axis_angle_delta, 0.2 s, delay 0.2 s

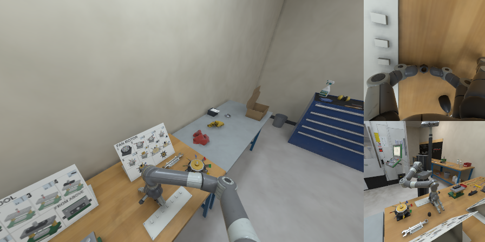R 390 425 5, 3 5 -100, 44 90 6, 26, tips 0 -27 157, 30 123 158, 0 23 159, -30 125 157. Base. Camera 28 175 869, 82 17 -54, 20 -98 0

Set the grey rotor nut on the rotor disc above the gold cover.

position: 0.0 0.0 0.0; rotation: 0.89 -0.18 -0.42 0.1; gripper: 3.0; thumb: 0.0 -0.1 0.1; index: 0.0 0.2 -0.2; middle: 0.0 0.3 0.1; ring: 0.0 0.0 -0.1
base: 0.0 0.0 0.0
